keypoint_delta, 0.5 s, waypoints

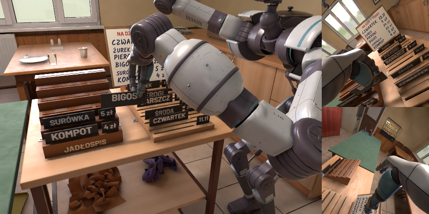R -157 -57 1051, 0 100 0, -95 0 -30, 119, tips 21 -14 152, 30 130 154, 6 130 155. L -73 287 748, -12 99 10, 39 14 -91, 0, tips 22 -48 153, 34 -67 154, 9 -68 154. Base. Camera 454, 0 42 91, 100 -1 0

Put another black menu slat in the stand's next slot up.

R500500500500500500500500500t500500500 L336480495485498489485499490t502479492i498510496m499511495 B500500500
